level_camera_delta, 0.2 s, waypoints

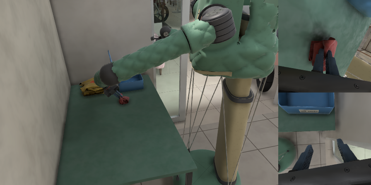R 95 700 1812, -37 92 11, -34 -24 91, 60. L -202 880 1464, 58 80 15, 77 -60 20, 7. Base. Camera 923, -3 50 86, 100 7 0

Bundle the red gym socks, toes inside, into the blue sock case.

R500499500500499500500 L497503500500499498498 B500500500
